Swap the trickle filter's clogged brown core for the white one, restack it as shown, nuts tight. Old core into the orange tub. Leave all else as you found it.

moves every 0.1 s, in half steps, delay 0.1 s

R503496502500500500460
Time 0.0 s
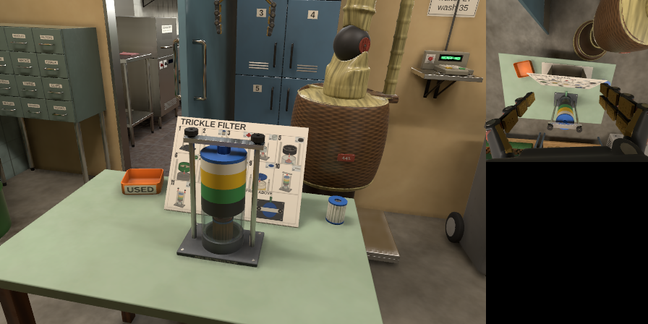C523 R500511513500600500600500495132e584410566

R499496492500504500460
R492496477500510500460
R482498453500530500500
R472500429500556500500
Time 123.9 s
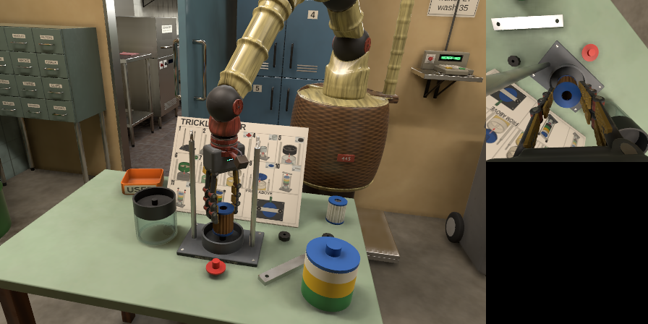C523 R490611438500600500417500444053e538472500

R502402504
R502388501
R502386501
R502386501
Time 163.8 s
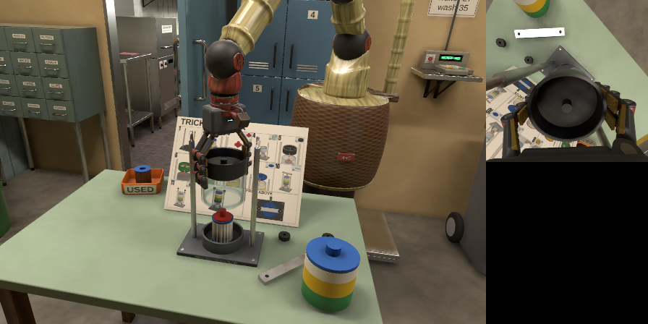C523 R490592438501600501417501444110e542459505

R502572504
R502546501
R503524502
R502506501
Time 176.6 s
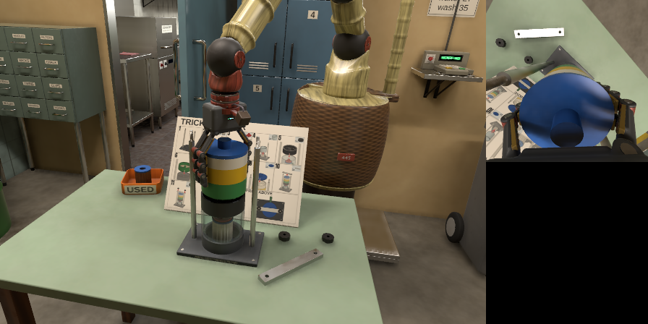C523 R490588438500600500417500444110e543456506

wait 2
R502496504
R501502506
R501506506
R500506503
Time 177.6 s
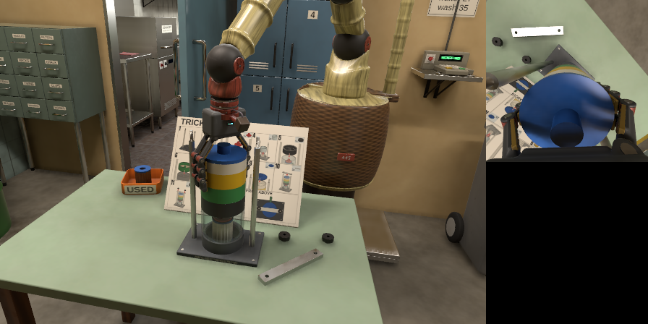C523 R490591439499600500417499444110e543458505

hold
hold
R503498502500500500522
R503496502
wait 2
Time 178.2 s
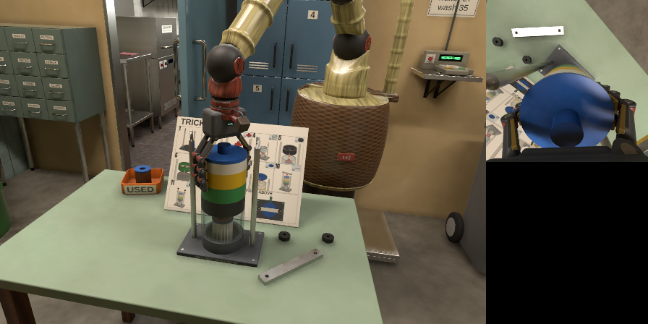C523 R490591439500600500417500444110e542458505

hold
R502494504
R500490503
R502480501
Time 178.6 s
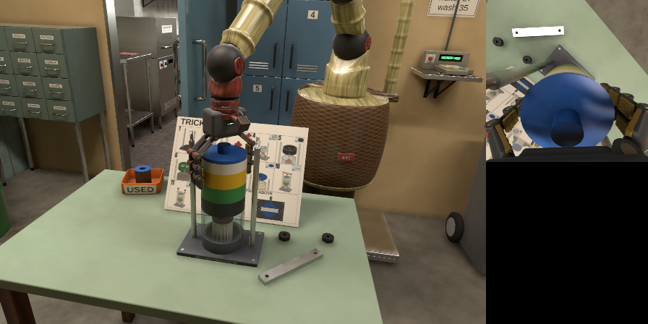C523 R490591439500600500417500444132e543458505

R502458501
R503432502
R502410501
R503404502
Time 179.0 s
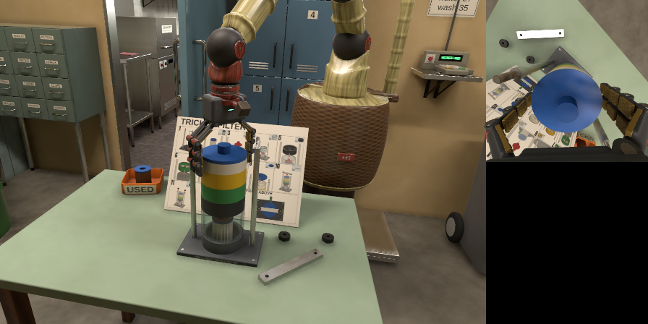C523 R490580439499600500417500444132e544454507

R504416501500498500500
R510436497501496498500
R535458485501486498500
R561472472500474500500
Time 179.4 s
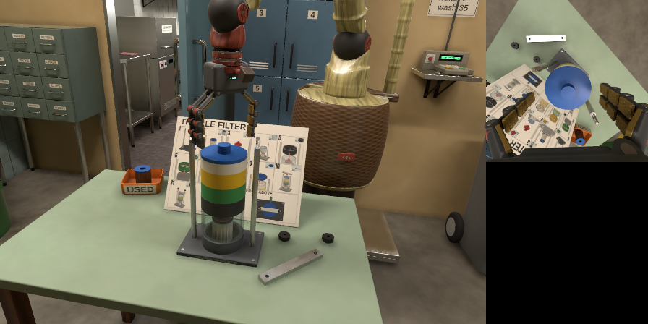C523 R492564438500600500419500441132e548446512

R584488464500458500500
R595500459500444500500
R595516459501436498500
R590532463501432498500
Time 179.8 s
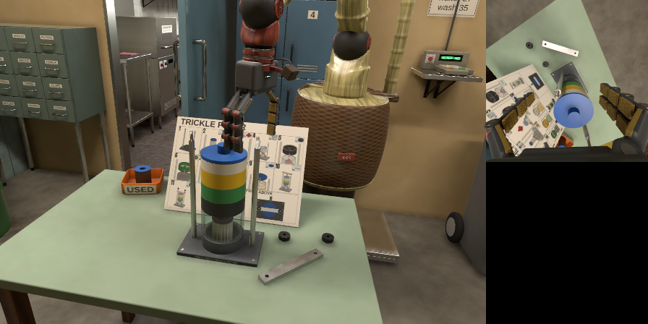C523 R510563429499600500444499417132e557443509

R580550466500432500500
R572564470500434500500
R563576476500434497500
R550586481498432499500
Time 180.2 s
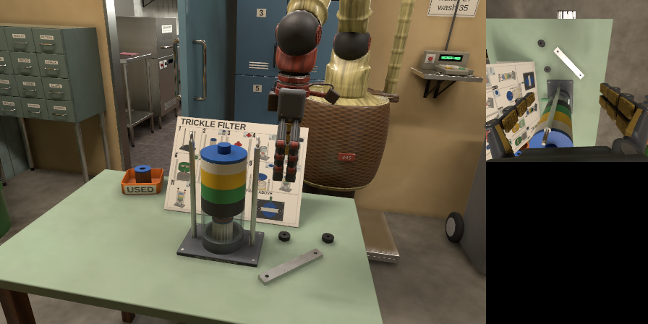C523 R527576421499600501493501400132e563447502

R535596488498432499500
R527598492498436499500
R518598495498446499500
R510596500498458499500
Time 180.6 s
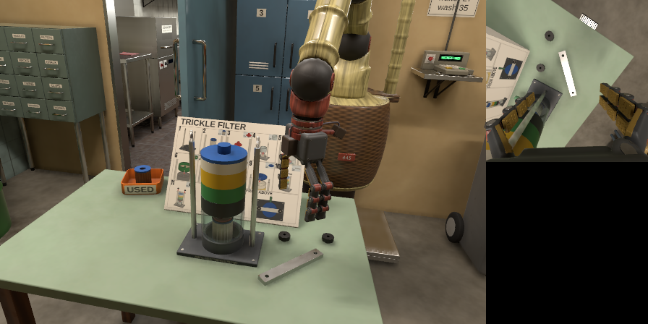C523 R534597418500600501542501409132e564458493

R503582502497474500500
R500560503497490500500
R500534503
R502516504
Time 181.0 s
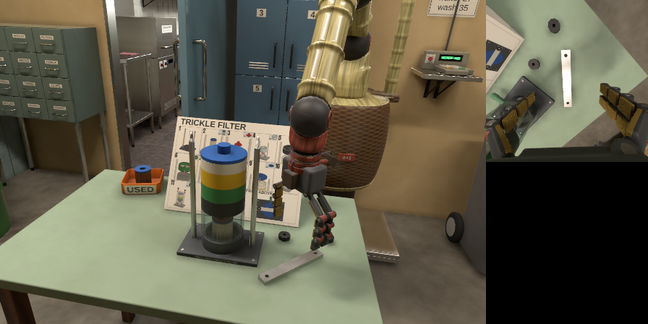C523 R535614418500600501557501418132e563469487

R500504503
hold
hold
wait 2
R502506501500500500460
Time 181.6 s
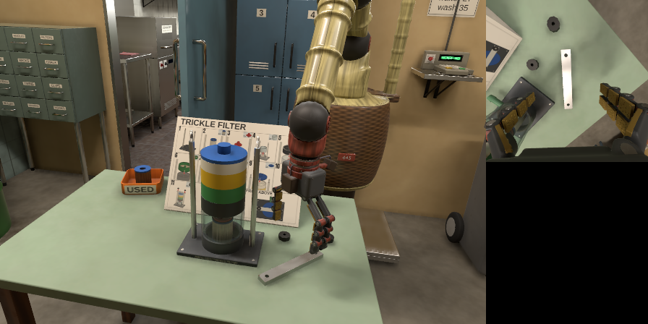C523 R535615418500600500556500417132e562471487

R502516501500500500460
R503528502500500500460
R503534502
R502544504
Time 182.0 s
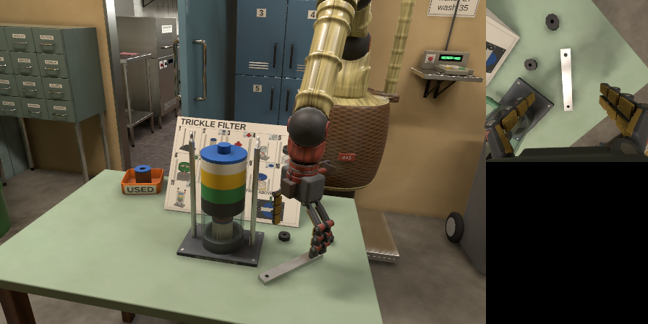C523 R535619418500600500556500417132e562474485

R502548501
R502544501499500502460
R502534501499500502460
R502522501497500500460
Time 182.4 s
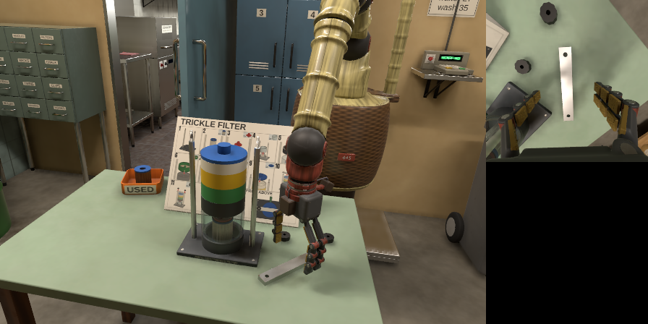C523 R535630418500600501556501417110e561482483

R502518504497500500460
R502512504500500500460
R502506501500500500466
hold
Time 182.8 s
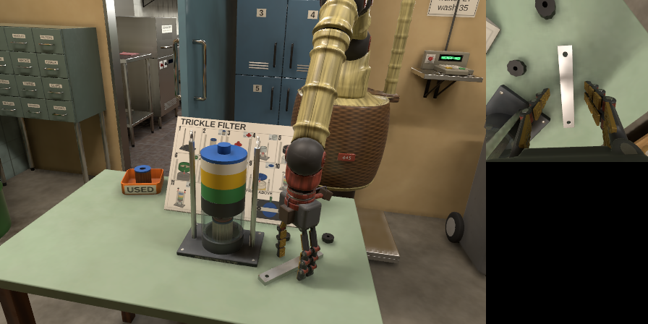C523 R535635418500600500556500417073e560486481

hold
R502498504
hold
R502498504500500500469
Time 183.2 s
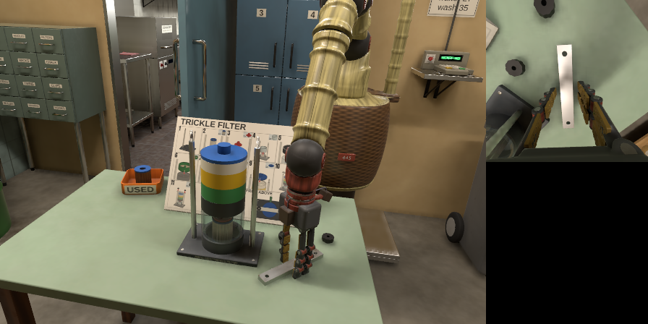C523 R535635418500600500556500417048e560486481

hold
hold
R502498501
hold
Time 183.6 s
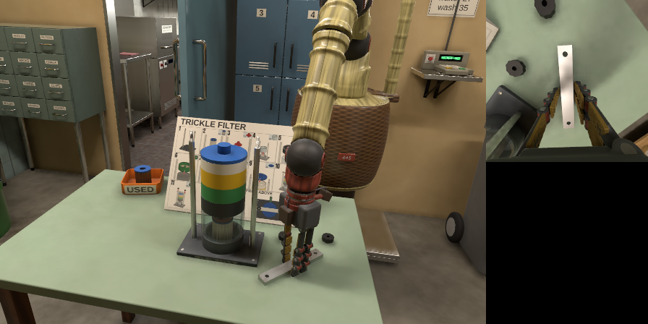C523 R535636418500600500556500417030e560486482

hold
hold
hold
hold
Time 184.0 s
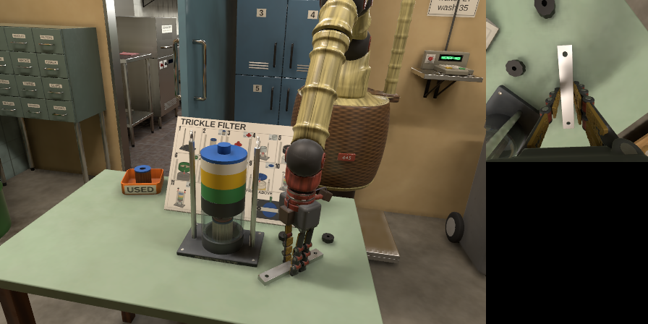C523 R535636418500600500556500417027e560486481

R502490501
R502484501
R502474501
R502472501
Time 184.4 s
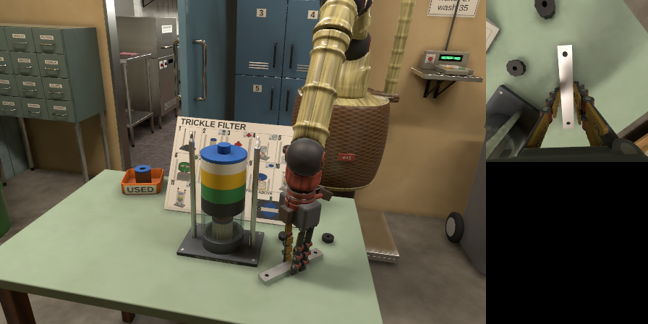C523 R535635418500600500556500417027e560485482

R502478501
hold
hold
hold
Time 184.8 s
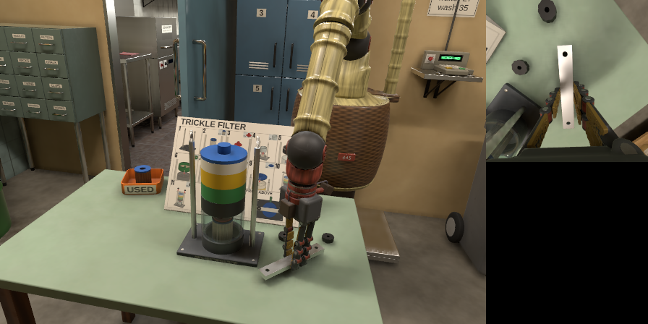C523 R535631418500600500556500417027e561483482

R502480501
R502460501
R502430501
R502410504
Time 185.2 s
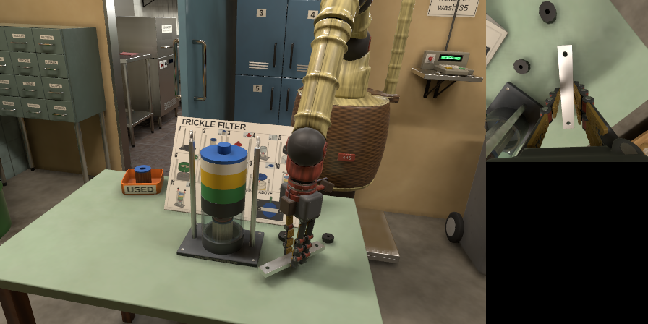C523 R535628418500600500556500417027e561480483

R500396500
R502394501
R502392501503504500500
R502392501503508500500
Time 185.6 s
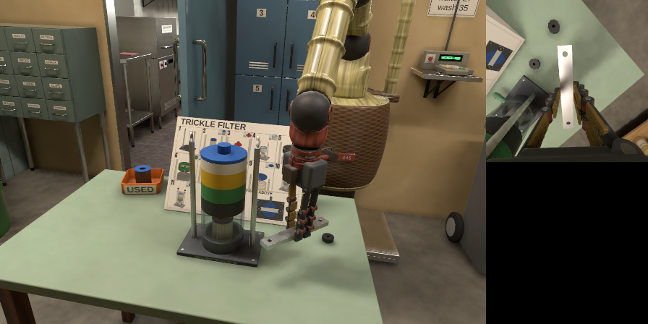C523 R535607418500600499556499417027e563465489

R498392503502516501500
R494392505500524500500
R487394508500528500500
R480396511501528498500
